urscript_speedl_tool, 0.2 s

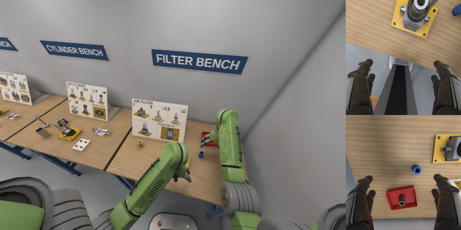R 251 638 365, 0 100 0, -97 0 25, 126, tips 19 -74 146, 18 74 147, -18 74 146, -18 -74 146. L 9 633 188, 0 100 0, 100 0 5, 126, tips 18 74 147, 18 -74 147, -18 -74 147, -18 74 147. Base. Camera 788, 0 71 71, 100 0 0

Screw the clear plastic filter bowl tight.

halt
